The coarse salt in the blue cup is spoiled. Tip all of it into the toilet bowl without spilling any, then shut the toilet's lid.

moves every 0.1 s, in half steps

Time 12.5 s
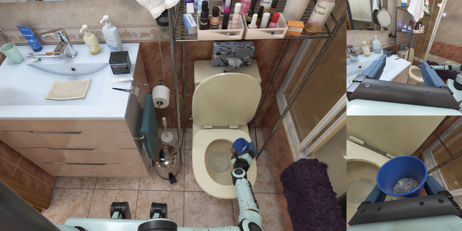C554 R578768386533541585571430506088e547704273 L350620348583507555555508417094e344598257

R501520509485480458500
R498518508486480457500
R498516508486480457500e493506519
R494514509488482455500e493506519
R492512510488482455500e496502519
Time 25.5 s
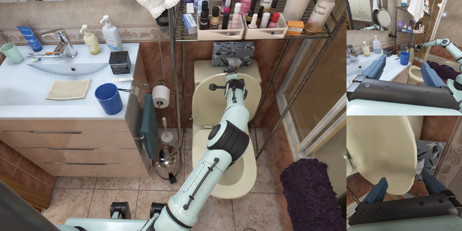C554 R558691437518557580479423560094e527630322 L350620348583507555555508417094e344597257

R510540546498500501500
R509538525498502501500
R508532497497504502500
R502520458497506502500
R497512426495510503500
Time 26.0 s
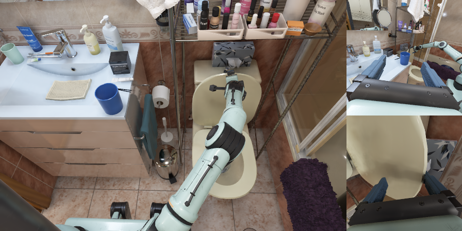C554 R559697438519558579481423561094e527638326 L350620349583507555555508417094e344597257

R496510393494512506500
R493516371493512507500
R493524357494512509500
R493532352494510509500e488418441
R494540354497510509500
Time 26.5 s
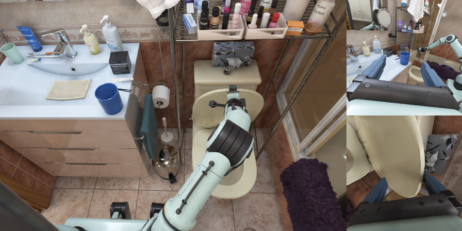C554 R558699412522559578490422562094e525617315 L350620348583507555555508417094e344597257

R493550357497508509500
R496558360499508510500
R495566363501506509500
R495576367503504508500
R492572377509502506500
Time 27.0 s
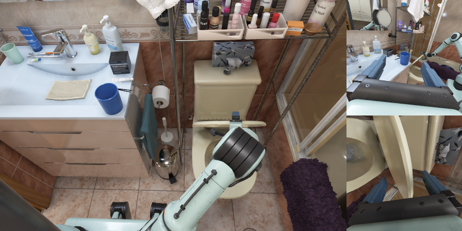C554 R557709386522558578497420560094e528611305 L350620348583507555555508417094e344598257

R490574381512502507500
R490578385516500506500
R490586392518500505500
R491594397519498504500
R492600406524498504500
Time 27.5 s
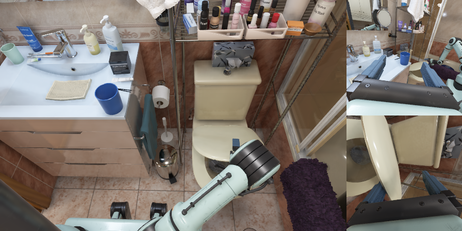C554 R555726363519550584500414551094e539623303 L350620348583507555555508417094e344598257

R492604410525496503500
R494608416527496502500
R495612422527496502500
R495616429530496502500e541680464
R497618436533496500500e524688456
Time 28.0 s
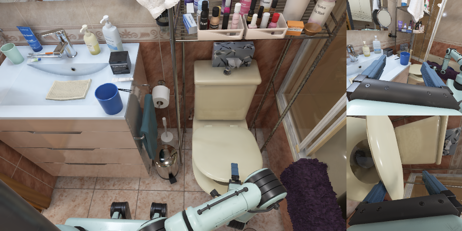C554 R554749346516533593501406534094e553655298 L350620348583507555555508417094e344598257

R496620443533496500500e505692449
R496618450533498500500
R495608458531498499500
R496596467528498499500
R495578477521498499500
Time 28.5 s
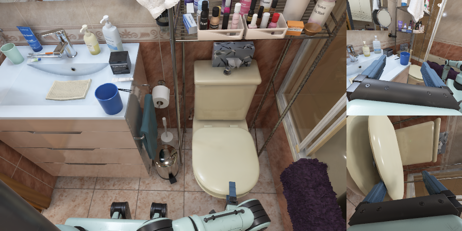C554 R553775335513508599500400508094e551693287 L350620348583507555555508417094e344597258

R497560485516498499500
R498542489512500500500
R500526493507500500500
R500514496
hold
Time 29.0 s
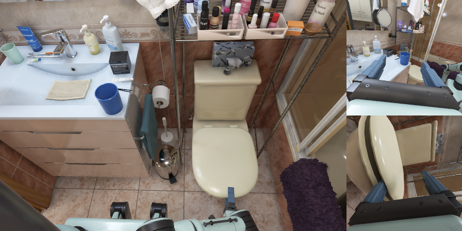C554 R553782333513501599500400501094e544707282 L350620348583507555555508417094e344597258

hold
hold
R500498496
R500498488
R498498475
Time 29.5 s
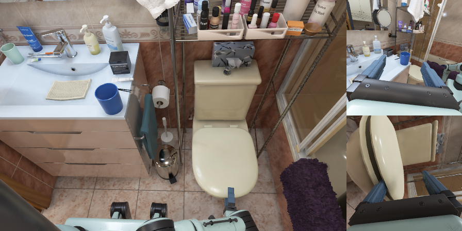C554 R553782332513502599500400501094e544707281 L350620349583507555555508417094e344597257

R496498464497500499500
R493490457491500501500
R495476456482500502500
R497446462473500503500
R498418475466500506500
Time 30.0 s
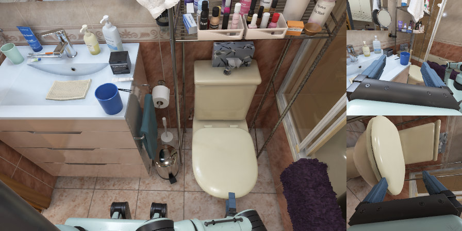C554 R552777324513512598501401512094e549700280 L350620348583507555555508417094e344597257

R498398489461500506500
R497390495459500507500
R496408498466498506500
R497432499474498505500
R498464501
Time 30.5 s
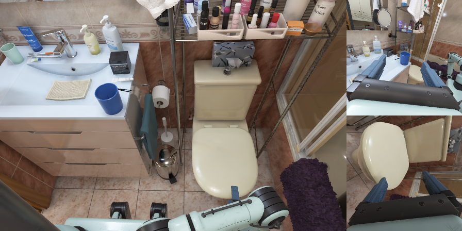C554 R552759323512536592505407536094e556668289 L350620348583507555555508417094e344597257

hold
R500496500
hold
hold
hold
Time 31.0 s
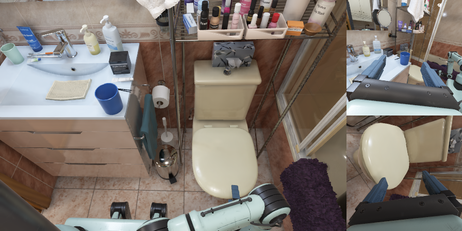C554 R552757323512537592505407537094e556665290 L350620348583507555555508417094e344597257

hold
hold
hold
hold
hold
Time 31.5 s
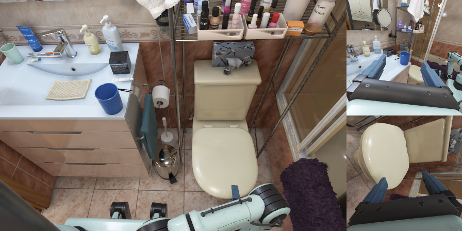C554 R552757323512537592505407537094e556665290 L350620348583507555555508417094e344597258

hold
hold
hold
hold
hold
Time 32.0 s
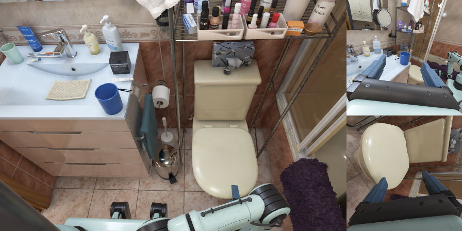C554 R552757323512537592505407537094e556665290 L350620348583507555555508417094e344597257

done
